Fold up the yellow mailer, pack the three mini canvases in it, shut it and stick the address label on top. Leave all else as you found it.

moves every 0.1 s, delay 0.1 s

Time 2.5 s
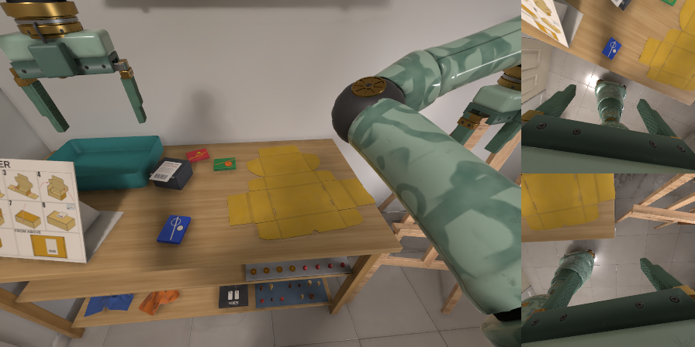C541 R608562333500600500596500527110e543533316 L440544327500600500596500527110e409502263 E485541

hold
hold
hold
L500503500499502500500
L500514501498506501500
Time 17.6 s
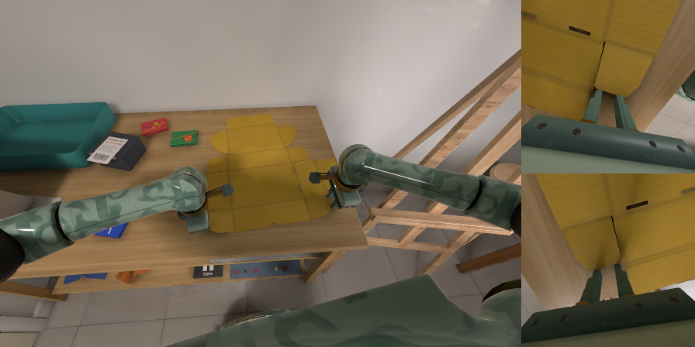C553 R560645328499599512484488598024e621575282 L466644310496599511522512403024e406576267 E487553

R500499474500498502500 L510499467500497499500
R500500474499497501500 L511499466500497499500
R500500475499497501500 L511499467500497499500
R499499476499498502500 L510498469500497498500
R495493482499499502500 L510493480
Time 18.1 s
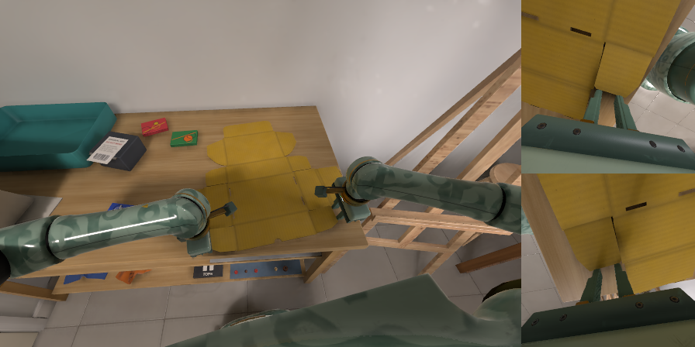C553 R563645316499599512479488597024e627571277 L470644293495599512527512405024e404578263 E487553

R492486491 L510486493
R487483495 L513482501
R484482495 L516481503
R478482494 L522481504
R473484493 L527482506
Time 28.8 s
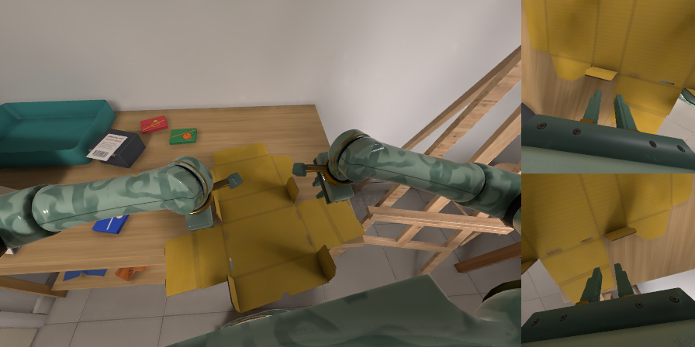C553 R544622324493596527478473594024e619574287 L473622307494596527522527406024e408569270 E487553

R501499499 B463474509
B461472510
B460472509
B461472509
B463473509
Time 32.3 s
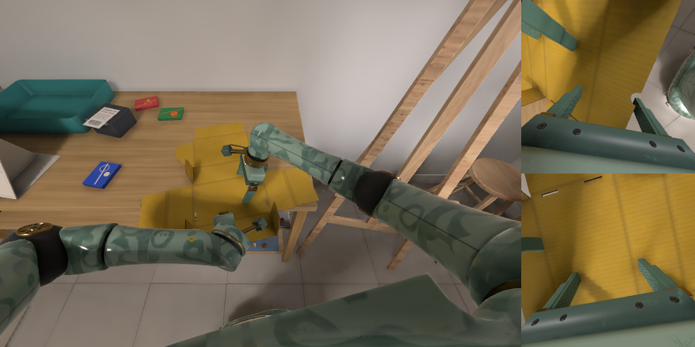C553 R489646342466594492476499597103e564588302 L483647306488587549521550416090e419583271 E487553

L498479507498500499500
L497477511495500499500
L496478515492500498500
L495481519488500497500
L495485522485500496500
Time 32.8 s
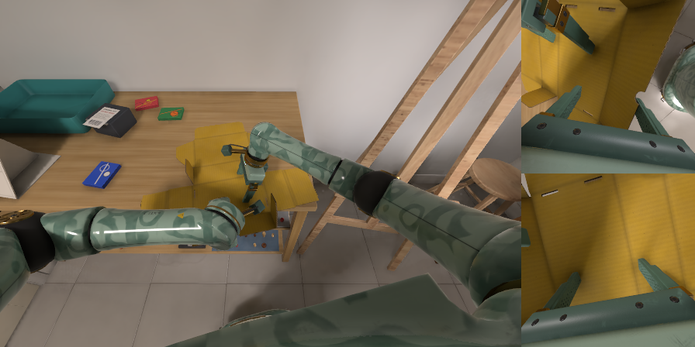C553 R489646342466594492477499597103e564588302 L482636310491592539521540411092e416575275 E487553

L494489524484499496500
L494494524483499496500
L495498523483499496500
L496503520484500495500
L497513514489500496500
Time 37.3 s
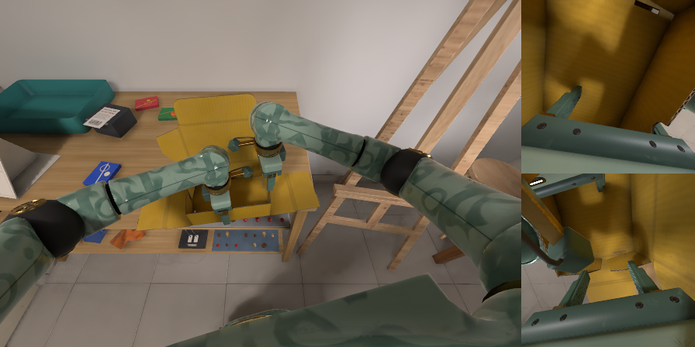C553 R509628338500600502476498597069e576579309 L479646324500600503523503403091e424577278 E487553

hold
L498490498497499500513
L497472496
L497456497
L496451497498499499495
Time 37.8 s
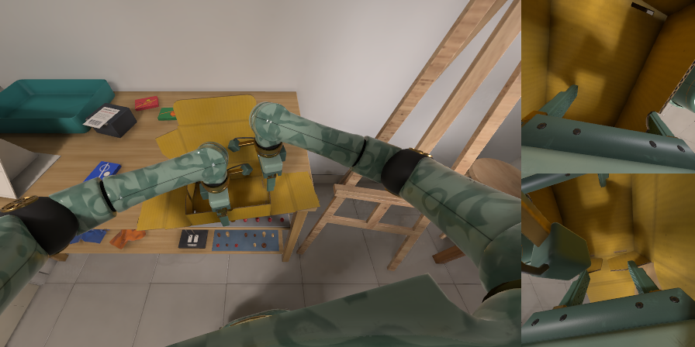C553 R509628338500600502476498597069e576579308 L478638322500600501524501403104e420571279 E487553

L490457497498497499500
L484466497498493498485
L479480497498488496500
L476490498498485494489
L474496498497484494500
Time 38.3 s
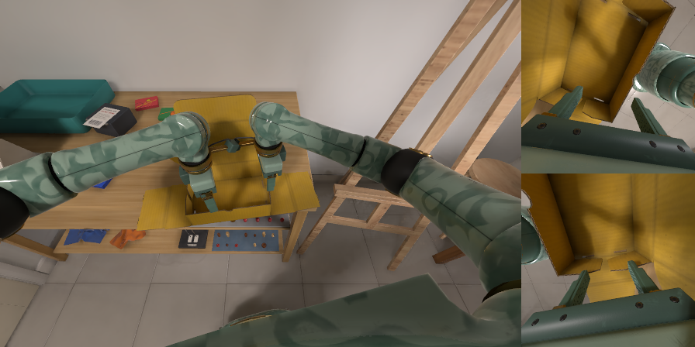C553 R509628338500600502476498597069e576579309 L470621320505600500536498407077e408563277 E487553

L472499498497483494489
L473499498498483494500
L473499498498483494489
L472499498498483494500
L473499498498483494489
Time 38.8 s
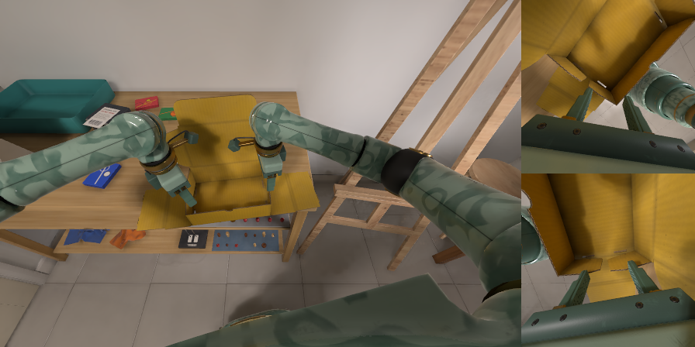C553 R509628338500600502476498597069e576579309 L456620318516599500563489423055e394562266 E487553

L473499498498483494500
L473500499497483494490
L473502499498483494500
L473503500498483494492
L472506501498483494500
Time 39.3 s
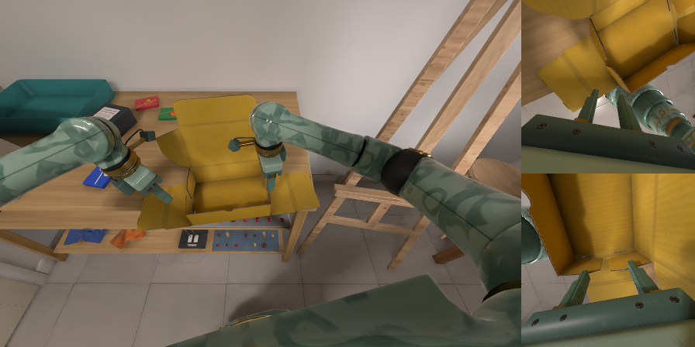C553 R509628338500600502476498597069e576579309 L441619317527596504582479448026e385561254 E487553

L471509502497483495493
L470512502497483496500
L470514504497483497493
L470516505497482497500
L470517505497482497496
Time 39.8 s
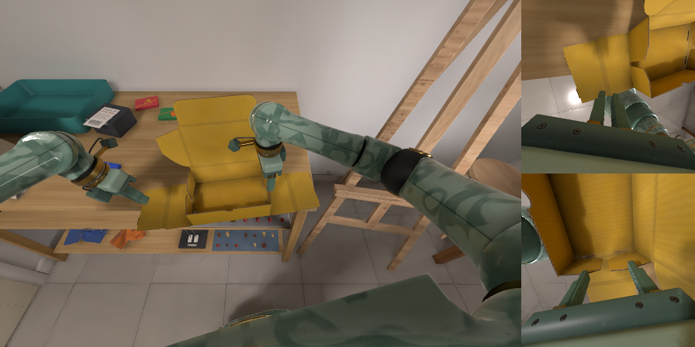C553 R509628338500600502476498597069e576579309 L425625317533594509592469478012e381562245 E487553

L470517505498482497500
L471518505498483497494
L474521505497484497500
L479526505497485497500
L490537504499491499500
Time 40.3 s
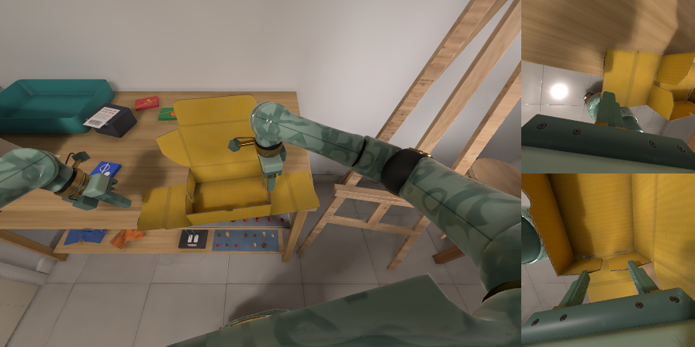C553 R509628338500600502476498597069e576579309 L410635319536592515592463510000e381566242 E487553

L500544504
L510536504
L515520504
L512502503500500500500
L507489503500500498500
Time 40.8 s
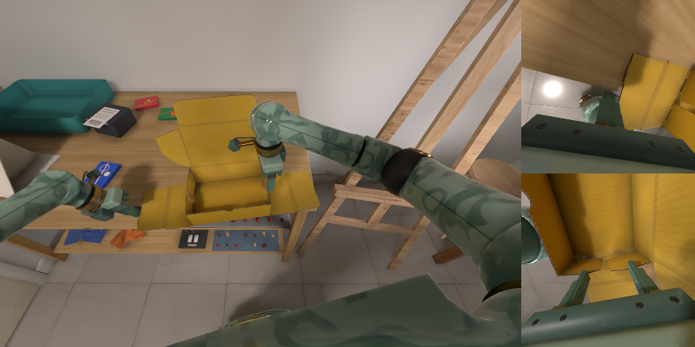C553 R509628338500600502476498597069e576579309 L412651321535592516591462514000e385573245 E487553

L506479503501500495500
L508474503501500493500
R501511501498500500500 L513471503501500491500
L516470504501500489500
L520469505502501488500
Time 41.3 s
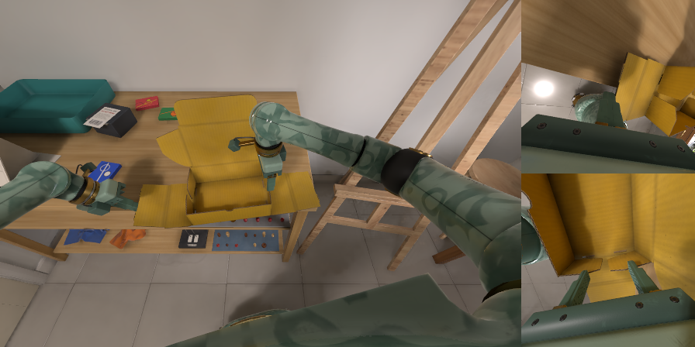C553 R509628338500600502477498597069e576579309 L416638321545587518587452514000e382569242 E487553

L522469506502501488500
L524470506502500487500e497494500
L526474506502500486530
L527490506501502485500
L528504508500503486500
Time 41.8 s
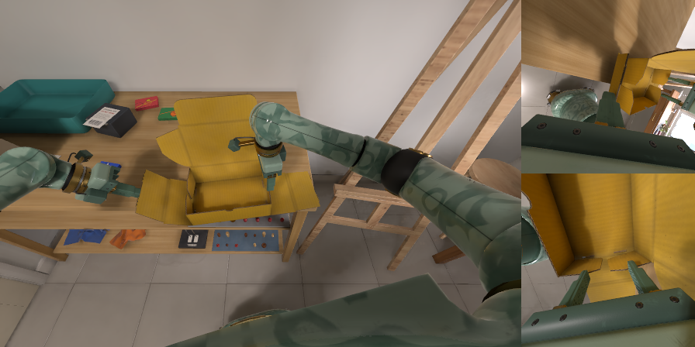C553 R509628338499600502477498597069e576579309 L428623323564574521573433511027e382568243 E487553

L524507509501500490500
L521502510502497494527
L521499509503497497500
L523496508502498499505
L524497507502498500500
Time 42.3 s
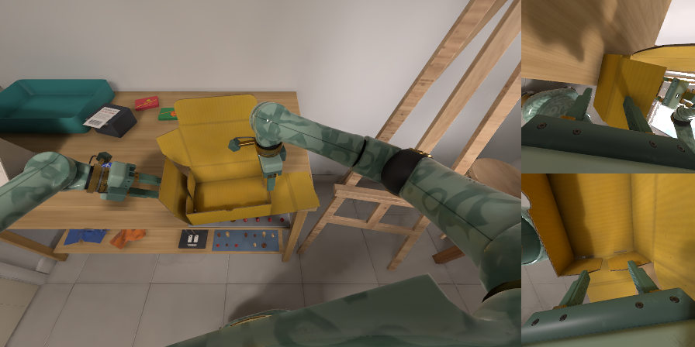C553 R509628338499600502477498597069e576579309 L440624327573564524563423510062e386573245 E487553

L524499507502497501505
L524502507501498502500
L524504507501498502506
L522508508503496505500
L520513508504494509508
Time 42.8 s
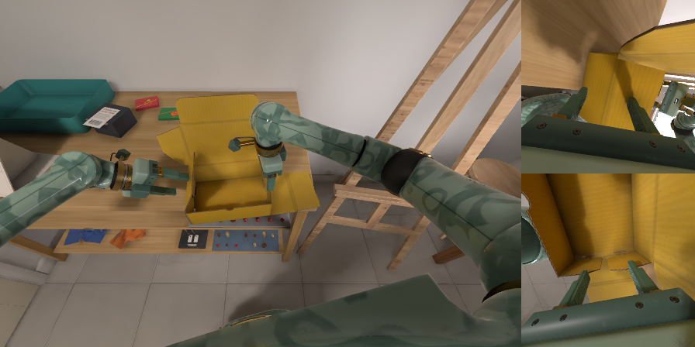C553 R509628338500600502477498597069e576579309 L453624330570565529565425510072e388575248 E487553

L517517508505493512500
L513520506505493513505
L508516503504495515500
L502511502503496517494
L500509502503496518500
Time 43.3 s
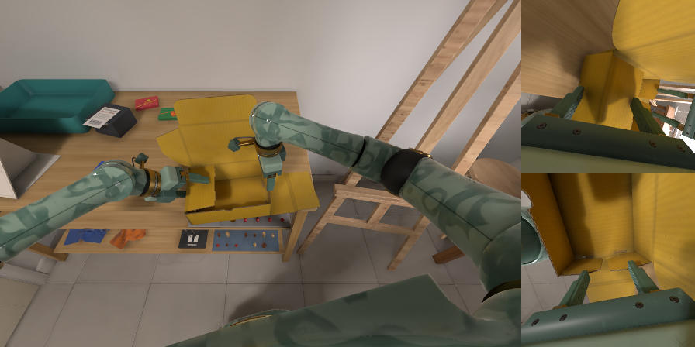C553 R509628338499600502476498597069e576579309 L460632332550576542580441512084e391575252 E487553

L499509502503496518494
L498508501502497518500
L497508501500499518491e511499514
L497508501499499518500e512498516
L497508501499499518491
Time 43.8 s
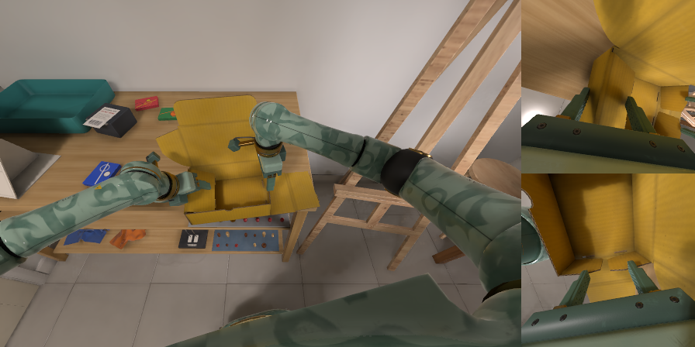C553 R509629338499600501476499597068e576579309 L459635333521586547594469514064e396576259 E487553

L496509501498500518500
L494509501497500517489
R502510501 L491509500497500513500
L490508500498500509482
L490505500499500505500
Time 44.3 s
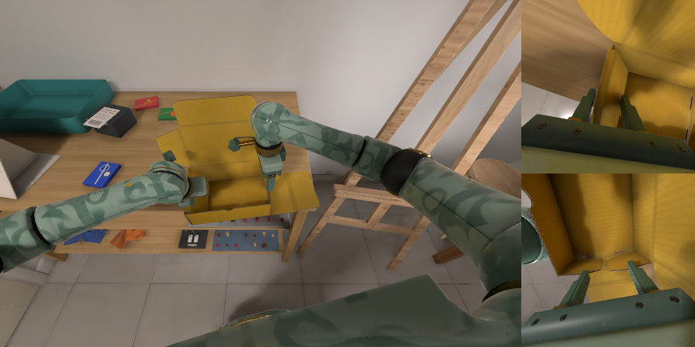C553 R509628338499600501476499597068e576579308 L456639332496590544599497515032e402576264 E487553

L490501500
hold
L495501500500499501472
hold
L498501501499500501500
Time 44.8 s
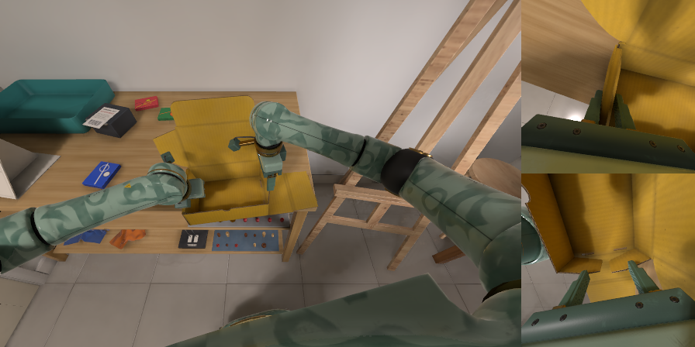C553 R509629338499600501477499597069e576579308 L453639332494589544599499516018e400576263 E487553

L499502501
hold
L501501501
L501500501
L501499501
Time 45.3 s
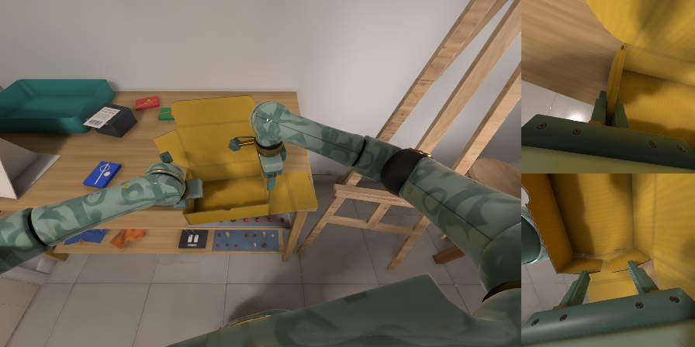C553 R509629338500600501477499597069e576579308 L453639332493590544599500515009e400576263 E487553

L502498501
hold
hold
hold
L501504501499499499509
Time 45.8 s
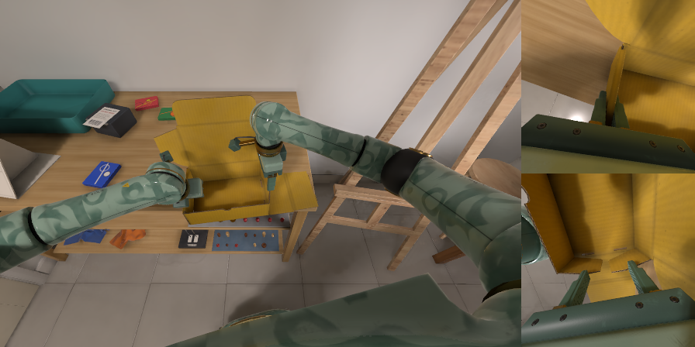C553 R509629338500600501477499597069e576579308 L453639332493590544599501515009e401576263 E487553

L501507501
L501509501
L502510501500500500500
L502511501
L502511501
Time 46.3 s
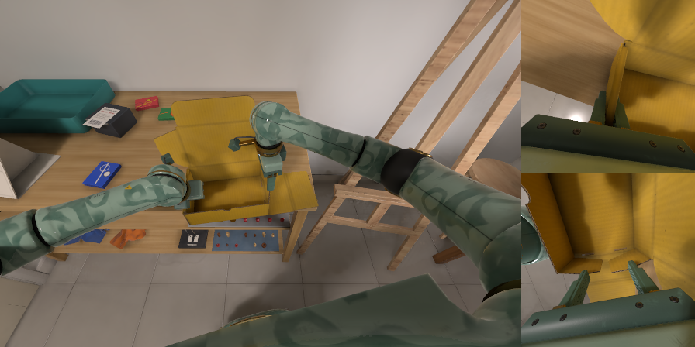C553 R509629339500600501477499597069e576579309 L453642332493590544599500515010e401577263 E487553

L501511500
L501510500
L501510501
hold
hold
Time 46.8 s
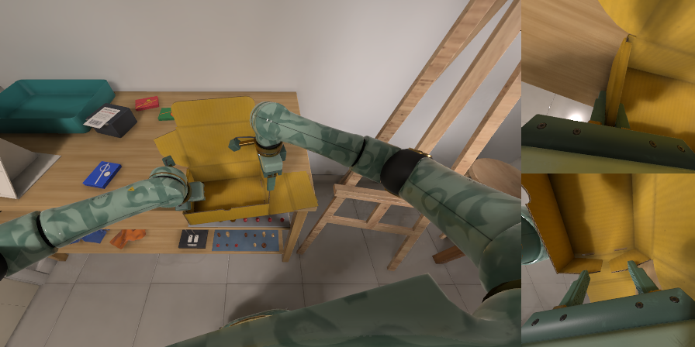C553 R509629339499600501477499597068e576579309 L452644332494590542599500516010e402578263 E487553

R498498499 L501506501501500501490
R493486497 L500504501
R486478495500500500500 L500501501
R482478492501501500500e488492506 L499500501
R488488492501504500500 L499499506501504500500
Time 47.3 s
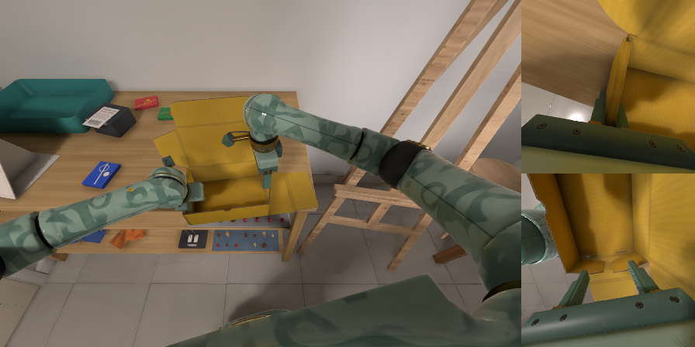C553 R504621335500600501477499597070e572575311 L452644331494590543599500515009e402578262 E487553

R496496495500507500500 L499499512500508500500
R500500496500509500500 L500499514499509500500e501492507
R500500497500509500500 L500499513500509500500e501492506
R500500498500506501500 L500499508
hold
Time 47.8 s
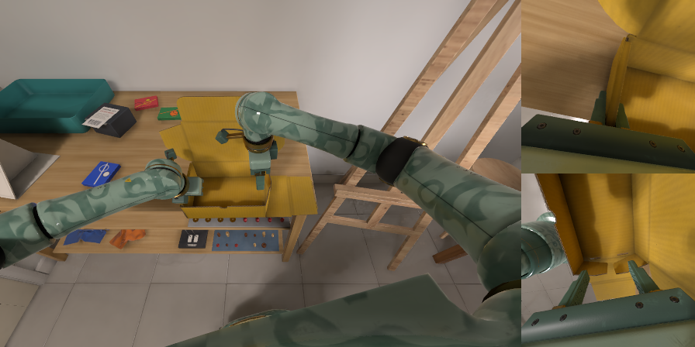C553 R503620334500600501491499600070e572575311 L452644337500590543600500501009e402575264 E487553

R500500499500500500500
hold
R504501499
R522504499499503500500 L500502500
R539510500499507500500 L500504500
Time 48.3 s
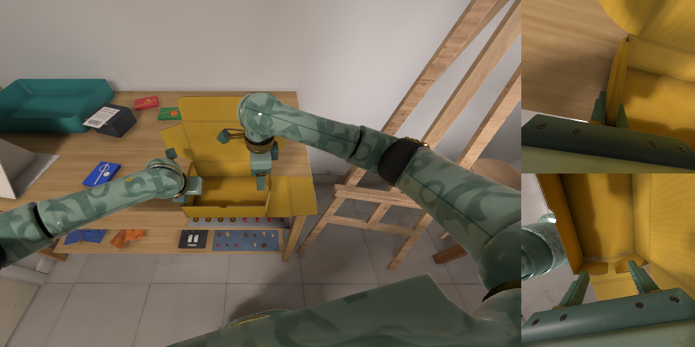C553 R507621333500600501493499600070e576575310 L452644337500590543600499502009e402575264 E487553

R535527500499506500500 L500505500
R519539500 L500507500
R500530500
R487514501
R480504500
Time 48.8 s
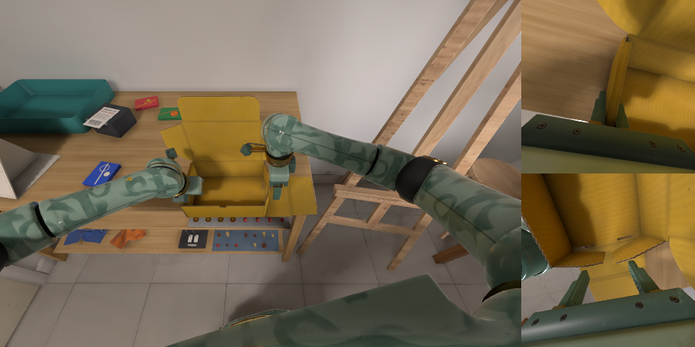C553 R514634334500600500498500600070e581582305 L452644338500591542600500501009e402575265 E487553

R483500500
R502496498
R520493496500501500493e521499496
R523493496499507502500
R514496496497514504494
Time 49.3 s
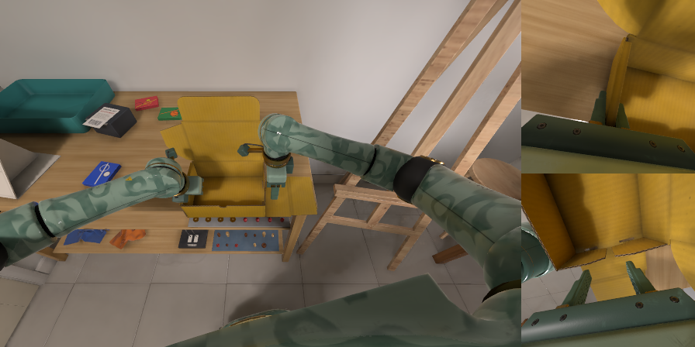C553 R516632332499600500502500600063e584581305 L452644338500591542600500501009e402575265 E487553

R509497496497517505500
R508497495497517505493
R509497495497517505500
R509497495497518506493
R509497495497517506500
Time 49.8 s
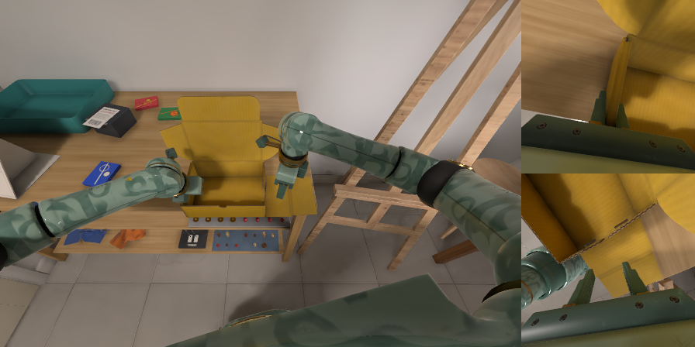C553 R521630330488599496534508594043e594581302 L452644338500591542600500501009e402575265 E487553

R508497495497517505493
R508498495497517505500
R509498495497517505493
R509498495497517505500e516502487
R509499496497517505493
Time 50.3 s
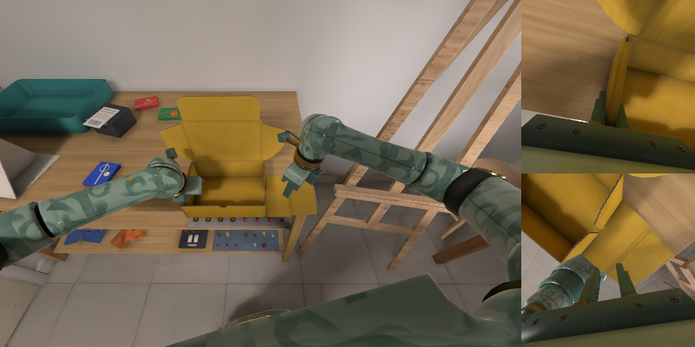C553 R526629327477597497561517578029e603580296 L452644338500591542600500501009e402575265 E487553

R508500496497517505500
R510500496497517505495
R513500495498517505500
R517502494497517504496
R522504494497517503500
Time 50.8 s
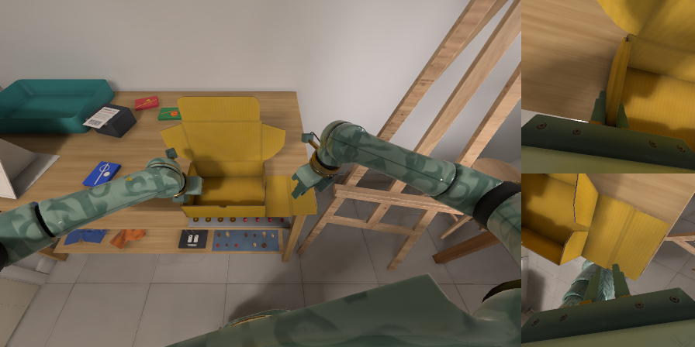C553 R533629324468595500580527553013e613579288 L452644338500591542600500501009e402575265 E487553

R524507495497517503496
R525508495497518503500
R524508495497518503500
R524509495497517503500
R524510496497517503492
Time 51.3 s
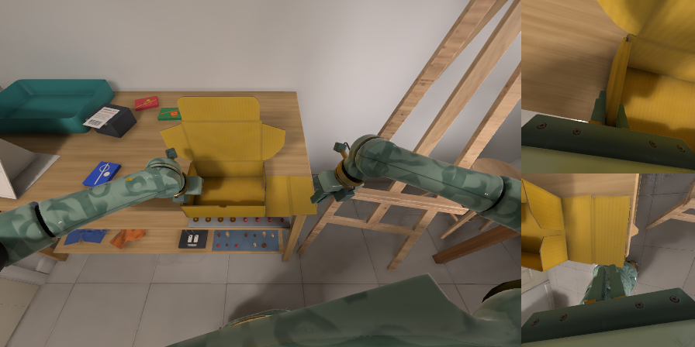C553 R546633321464593506591534523008e626573278 L452644338500591542600500501009e402575265 E487553

R522513496497517503500
R518519497497515502500
R508533499498509501500
R499543501
R490535501
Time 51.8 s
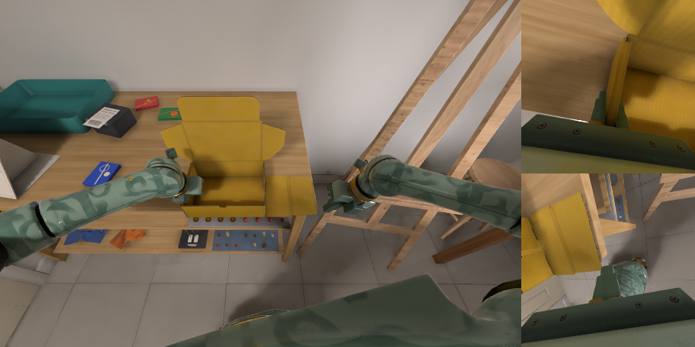C553 R553647320462592510593538501000e628575272 L452644338500591542600500501009e402575265 E487553

R485520500
R489508500
hold
hold
hold
hold
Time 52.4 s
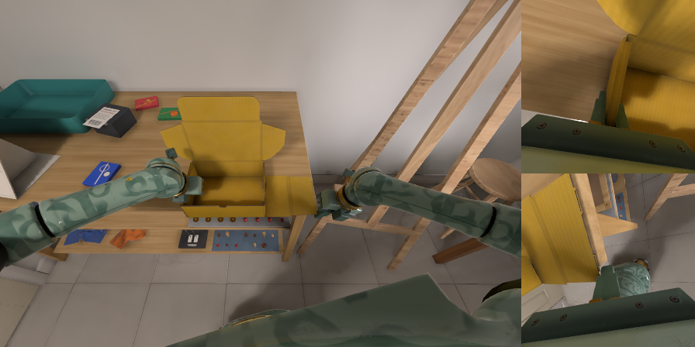C553 R549653320463592510593537502000e624580272 L452644338500591542600500501009e402575265 E487553

R500500501
R500501501
R500501501
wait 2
R498493501500500501500
R497485501500500502500
R496480505500500504500
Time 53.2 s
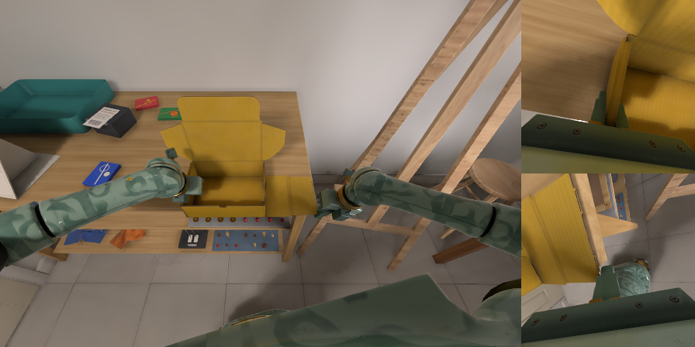C553 R548651320462592510592538502000e625579272 L452644338500591542600500501009e402575265 E487553

R494479512500500505500
R493481523500500506500 L500507500501501500500
R492483531500500506500
R488480530500500507500
R484475525500500509500
